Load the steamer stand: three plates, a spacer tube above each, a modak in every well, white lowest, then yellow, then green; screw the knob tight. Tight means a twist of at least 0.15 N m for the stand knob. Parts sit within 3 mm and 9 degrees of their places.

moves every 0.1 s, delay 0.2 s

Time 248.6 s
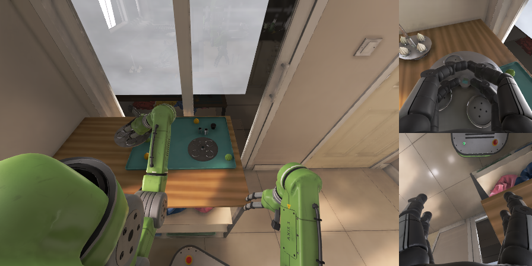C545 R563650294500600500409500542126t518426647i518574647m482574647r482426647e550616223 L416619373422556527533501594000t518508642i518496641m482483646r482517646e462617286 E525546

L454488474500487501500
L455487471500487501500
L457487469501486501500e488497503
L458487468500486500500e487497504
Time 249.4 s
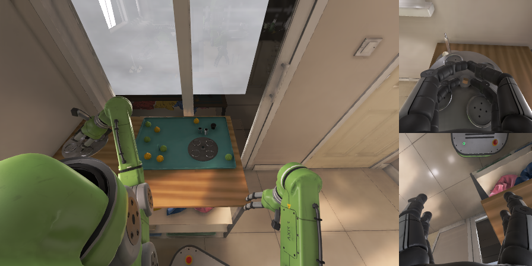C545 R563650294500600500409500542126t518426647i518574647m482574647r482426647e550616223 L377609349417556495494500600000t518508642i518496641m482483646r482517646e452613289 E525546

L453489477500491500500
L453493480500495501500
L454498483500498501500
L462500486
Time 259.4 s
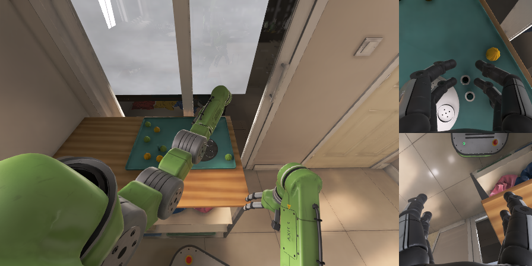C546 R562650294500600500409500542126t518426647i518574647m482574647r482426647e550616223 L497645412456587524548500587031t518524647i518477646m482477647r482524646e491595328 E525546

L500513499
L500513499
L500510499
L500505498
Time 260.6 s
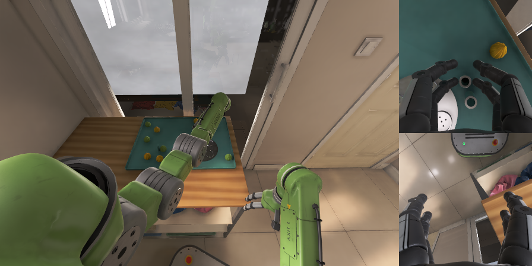C546 R562650294500600500409500542126t518426647i518574647m482574647r482426647e550616223 L497653412456587524548500587021t518518647i518481647m482481647r482519647e491599327 E525546

Lt500491496i500514494m500517493r500484493
L500499499t500487495i500518493m500521491r500479492
Li500512495r500480492
Lt500495498
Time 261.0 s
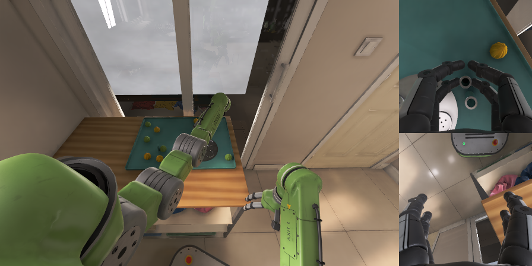C546 R562650294500600500409500542126t518426647i518574647m482574647r482426647e550616223 L497653412456587524548500587000t518508643i518494642m482484646r482517646e491599327 E525546

Li500507497
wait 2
L499492499t500495497
L498483498i500507496
L492471495
L484464491
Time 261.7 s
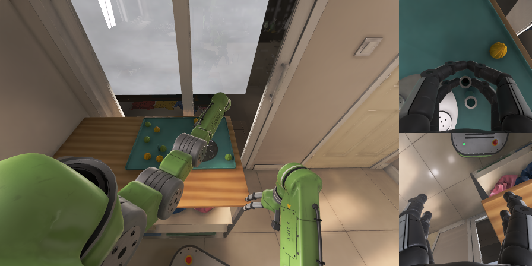C546 R562650294500600500409500542126t518426647i518574647m482574647r482426647e550616223 L497652412456587524549500587000t518507643i518496642m482484646r482516646e491599327 E525546

L472465485
L462472480499500501500
L455480477t500495498
L452485476
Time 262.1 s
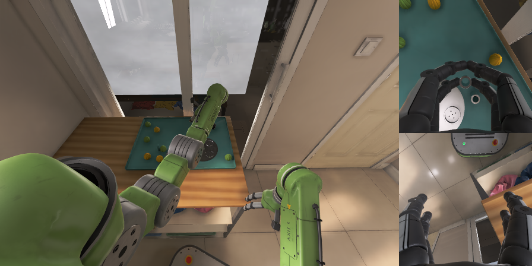C546 R562650294500600500409500542126t518426647i518574647m482574647r482426647e550616223 L491639409457587525549499587000t518508643i518496642m482484646r482516646e487598324 E525546

L451489476
L452489476
L452489475499500501500
L452488475e478502479
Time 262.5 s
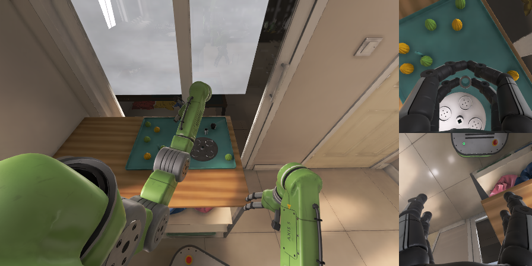C546 R563650294500600500409500542126t518426647i518574647m482574647r482426647e550616223 L471632400457586525549499587000t518508643i518496642m482484646r482516646e477603314 E525546

L452488475e479500479
L452489476
L452490476
L452489476499500500500
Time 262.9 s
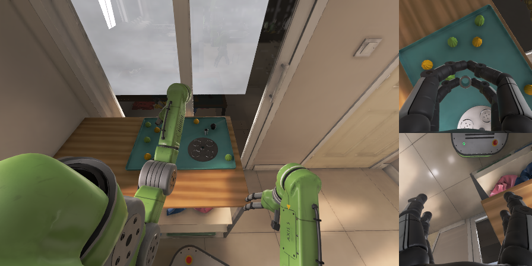C546 R563651294500600500409500542126t518426647i518574647m482574647r482426647e550617223 L451628390457586526550499587000t518508643i518496642m482484646r482516646e467606304 E525546

L452488475e483506487
L452488475e484509490
L452488476500500501500e484506491
L452488476
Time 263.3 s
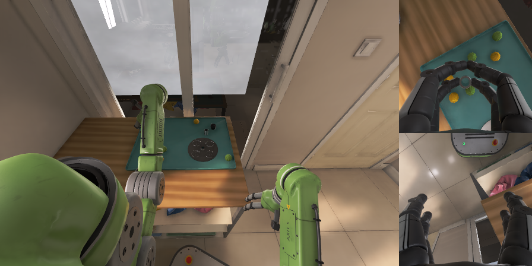C545 R563651294500600500409500542126t518426647i518574647m482574647r482426647e550616223 L430623380457587525550499587000t518508643i518496642m482484646r482516646e459607297 E525546

L453489475
L453489475
L453488476
L453488476
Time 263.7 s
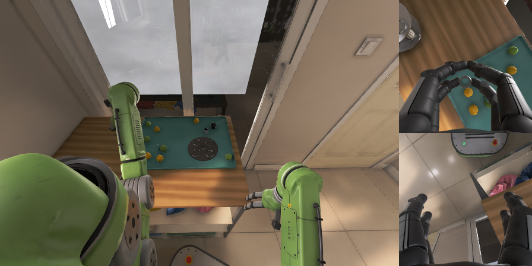C545 R563650294500600500409500542126t518426647i518574647m482574647r482426647e550615223 L410617370457587526550499586000t518508643i518496642m482484646r482516646e452608293 E525546

L453488476
L453488476
L453487475500501501500
L454488475
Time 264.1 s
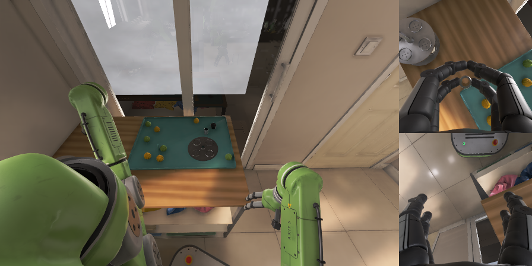C545 R563650294500600500409500542126t518426647i518574647m482574647r482426647e550615223 L389613360457587525550500586000t518508643i518496642m482484646r482516646e445606290 E525546

L454488475
L454488476
L453487476
L454488475
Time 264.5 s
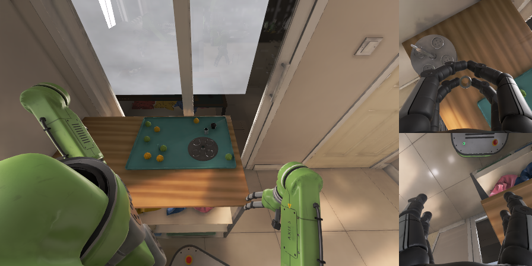C545 R563650294500600500409500542126t518426647i518574647m482574647r482426647e551615223 L369608350457587526551500586000t518508643i518496642m482484646r482516646e436602289 E525546

L456488476
L460489479
L471491484
L483494489500500501500
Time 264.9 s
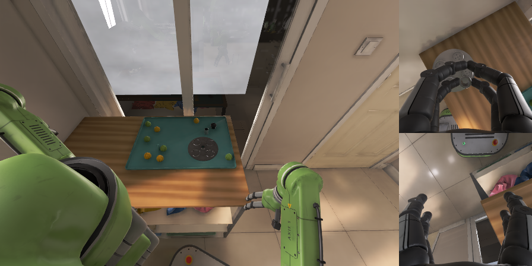C545 R563650294500600500409500542126t518426647i518574647m482574647r482426647e551615223 L349603340457587526551500586000t518508643i518496642m482484646r482516646e424597288 E525546

L493497495
hold
L501499499500500500500
hold
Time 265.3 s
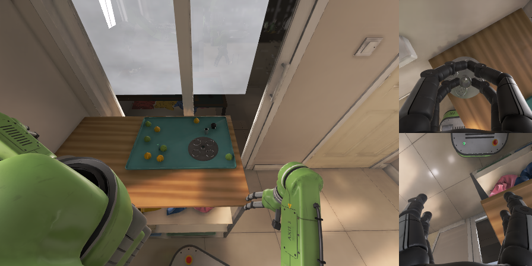C545 R563650294500600500409500542126t518426647i518574647m482574647r482426647e551615223 L340601335457587526552500586000t518508643i518496642m482484646r482516646e419594288 E525546

hold
hold
hold
L502499499
hold
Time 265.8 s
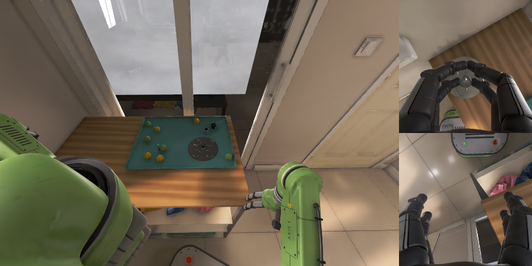C545 R563650294500600500409500542126t518426647i518574647m482574647r482426647e551615223 L339601335457587526552500586000t518508643i518496642m482484646r482516646e418594287 E525546

hold
hold
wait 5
L501505498
L501510498
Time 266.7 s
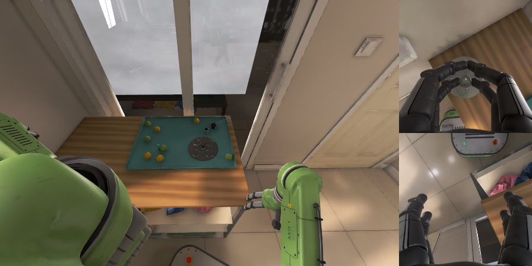C545 R563650294500600500409500542126t518426647i518574647m482574647r482426647e551615223 L340601335457587526552500586000t518508643i518496642m482484646r482516646e418594287 E525546

L501511498
L501509499
L501510499
L500511499
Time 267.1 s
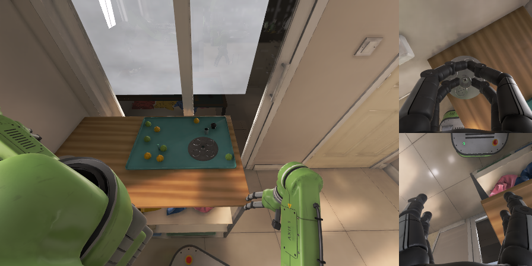C545 R563650294500600500409500542126t518426647i518574647m482574647r482426647e551615223 L340605335457587526552500586000t518508643i518496642m482484646r482516646e419597287 E525546

L500512499
L501511499
L501511499
L501513499
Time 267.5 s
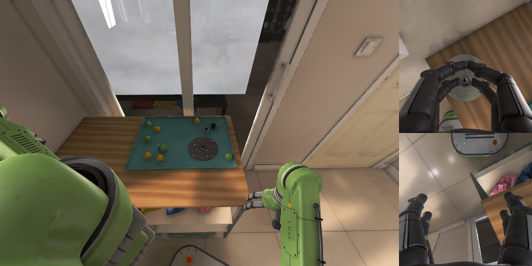C545 R563650294500600500409500542126t518426647i518574647m482574647r482426647e551615223 L340610335457587526552500586000t518508643i518496642m482484646r482516646e420600286 E525546

L501520499
L501527499
L500531499
L500530499
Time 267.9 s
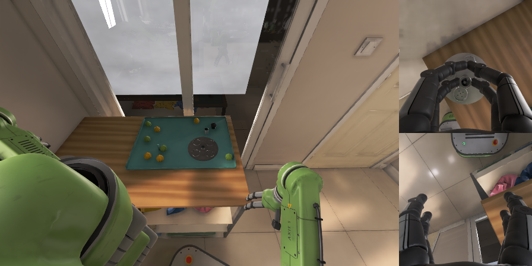C545 R563650294500600500409500542126t518426647i518574647m482574647r482426647e551615223 L340616335457587526552500586000t518508643i518496642m482484646r482516646e422604285 E525546

L501523499
L501515499
L501507499
hold
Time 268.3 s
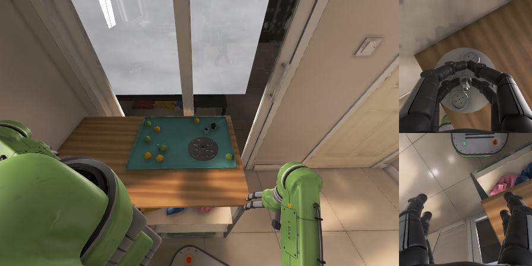C545 R563650294500600500409500542126t518426647i518574647m482574647r482426647e551615223 L340629335457587525551500586000t518508643i518496642m482484646r482516646e425611284 E525546

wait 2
Li500506497r500481492
Lt500501500i500499500m500513495r500488495
Lt500510502i500488503m500501499r500499499
Lt500515504i500482505m500493501r500507501
Lt500513503i500484504m500492501r500507501
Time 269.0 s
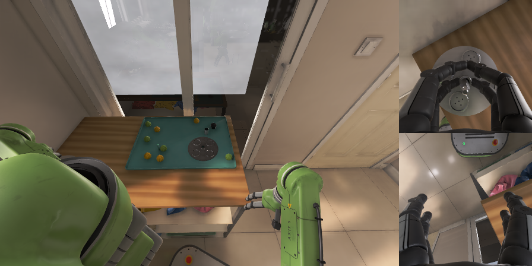C545 R563650294500600500409500542126t518426647i518574647m482574647r482426647e551615223 L340631335457587526552500586000t518508643i518495642m482484646r482516646e425612283 E525546

Lm500493500r500507501
Lm500497500r500503500
hold
Lr500499500
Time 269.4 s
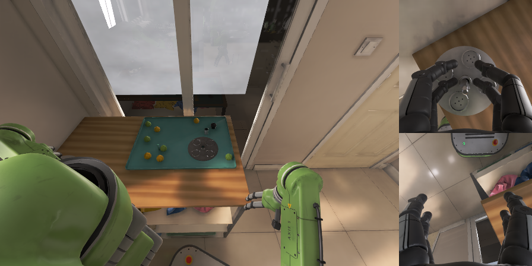C545 R563650294500600500409500542126t518426647i518574647m482574647r482426647e551615223 L340631335457587526552500586029t518523647i518478646m482477647r482523647e425612283 E525546

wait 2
L504493497t500503500i500496500m500497500r500503500
L509486494t500507500i500492500m500493500r500507500
L520479490501502501500m500494500
L532476489501503501500i500496500
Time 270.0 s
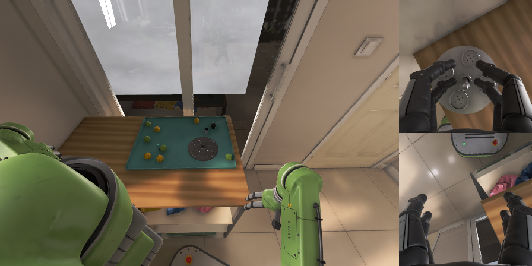C545 R563650294500600500409500542126t518426647i518574647m482574647r482426647e551615223 L341629334457586526551500586034t518525647i518475646m482475647r482525647e425612283 E525546

L542482500501503501500
L547492515501504501500
L547501526501504501500
L545506531501504501500
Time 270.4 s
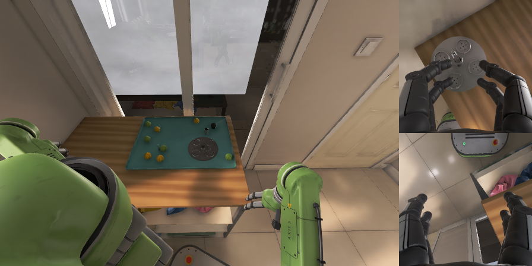C545 R563650294500600500409500542126t518426647i518574647m482574647r482426647e551615224 L355621334456585529555500584045t518530647i518470646m482470647r482530647e433612280 E525546

L544507533501504501500
L544508532501505501500
L545508532501505501500
L545507532502504501500
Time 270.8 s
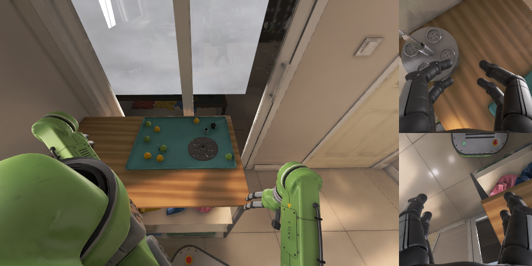C545 R563650294500600500409500542126t518426647i518574647m482574647r482426647e551615223 L374624347456583533560500580045t518530647i518470646m482470647r482530647e443616280 E525546

L544506532502504501500
L543507532502505501500
L543507532502505502500
L543507531502504501500
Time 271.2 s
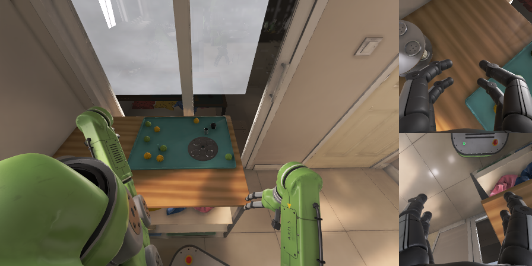C545 R563650294500600500409500542126t518426647i518574647m482574647r482426647e550615224 L393627362456582537565500576045t518530647i518470646m482470647r482530647e449619281 E525546

L544507531502504501500
L544507532502505501500
L543506532502505501500
L543507532502505501500
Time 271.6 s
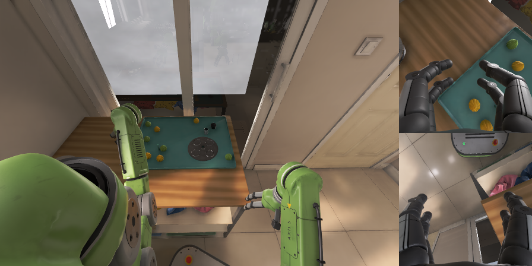C545 R563650294500600500409500542126t518426647i518574647m482574647r482426647e550615223 L412631376456580541569501572045t518530647i518470646m482470647r482530647e454620285 E525546

L544507531502505501500
L544506531503505501500
L543506531503504501500
L543507532502504501500
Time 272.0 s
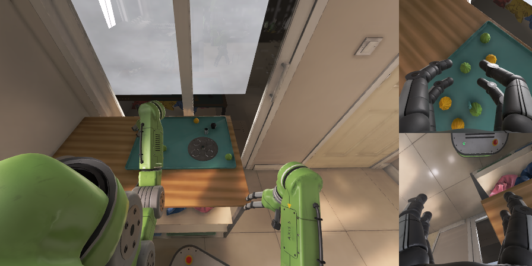C545 R563650294500600500409500542126t518426647i518574647m482574647r482426647e550615223 L431634390457578546574501568045t518530647i518470646m482470647r482530647e459621292 E525546

L543507532502505501500
L543506531503505501500
L543506531503505501500
L543506531503505501500
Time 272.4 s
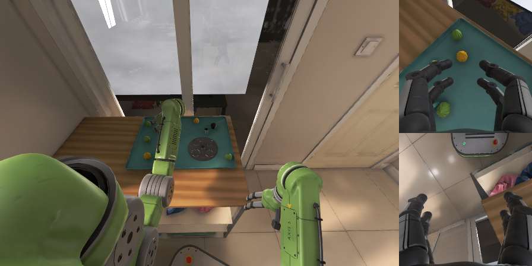C546 R563650294500600500409500542126t518426647i518574647m482574647r482426647e550615223 L450637404458576550577501563045t518530647i518470646m482470647r482530647e465619301 E525546

L543507532503505501500
L543507532502505501500
L543506532502505501500
L542506531503505500500
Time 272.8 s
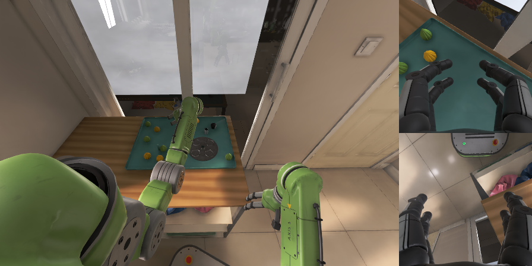C546 R563650294500600500409500542126t518426647i518574647m482574647r482426647e550615223 L469640419460573555581501558045t518531647i518470646m482470647r482530647e473616311 E525546

L540506530503505500500
L536506527502504500500
L527503520502503500500
L517501512
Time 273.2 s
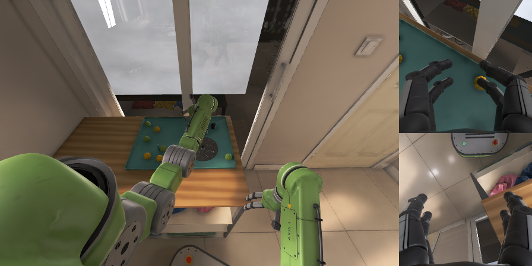C546 R562650294500600500409500542126t518426647i518574647m482574647r482426647e550615223 L487644432462571559585501553045t518531647i518470646m482470647r482530647e482608322 E525546

L506500505
hold
L498500499
hold
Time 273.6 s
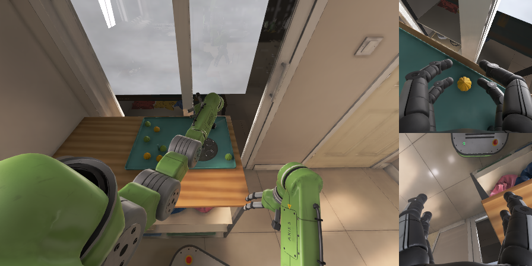C546 R562650294500600500409500542126t518426647i518574647m482574647r482426647e550615223 L493644437463570561586500552045t518531647i518470646m482470647r482530647e487601327 E525546

L499500499
L499505499
L499511499
L499517499
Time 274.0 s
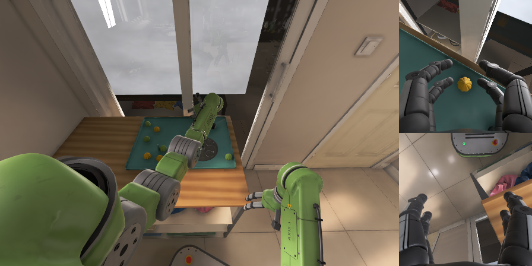C546 R562650294500600500409500542126t518426647i518574647m482574647r482426647e550615223 L493645437463570561586500552045t518531647i518470646m482470647r482530647e487602328 E525546

L499519500
L499519499
L499514499
L500508498
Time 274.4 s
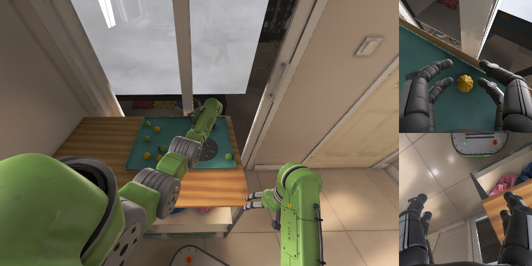C546 R562650294500600500409500542126t518426647i518574647m482574647r482426647e550615223 L493653438463570561586500552045t518531647i518470646m482470647r482530647e487603328 E525546

hold
hold
hold
hold
L499499499
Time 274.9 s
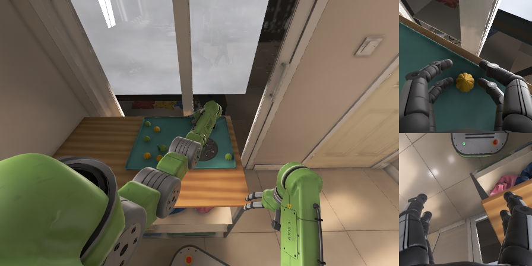C546 R562650294500600500409500542126t518426647i518574647m482574647r482426647e550615223 L493656438463570561586500552045t518531647i518470646m482470647r482530647e487604328 E525546

L498499499
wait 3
Lt500494500i500505500m500506500r500494500
Lt500489500i500511500m500511500r500489500
Lt500497499i500504499m500505499r500495499
